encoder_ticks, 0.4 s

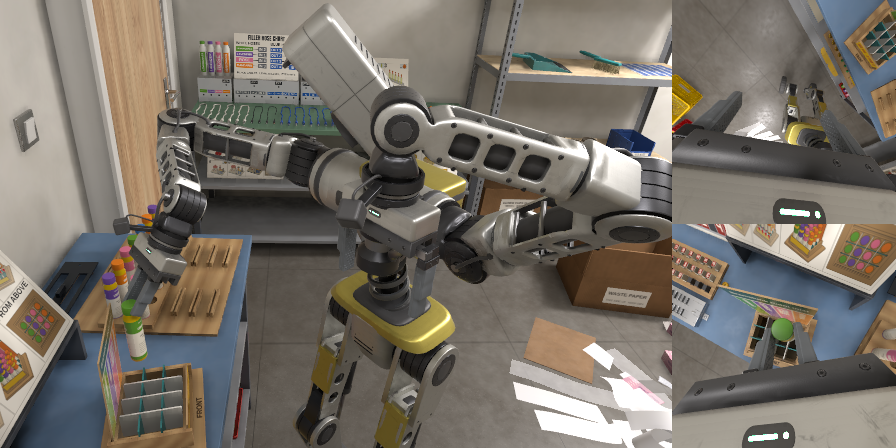R joints 105 53 -106 123 61 -72 77, 480 -192 259, 57 -1 -82, -1 -100 1, 27. L joints -15 132 51 105 -42 103 -135, 321 245 493, 0 0 -100, 0 -100 0, 110. Torso joints 470. Base. Camera 719 570 865, -60 -62 -50, -74 67 6
3242,2652,846,3451,2747,1229,2923,27,1881,3548,2629,3243,1571,3216,516,110,470,0,0,2048

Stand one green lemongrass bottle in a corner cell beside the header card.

3175,2472,843,3298,2710,1274,2956,23,1880,3547,2628,3245,1571,3214,517,110,472,0,0,2048
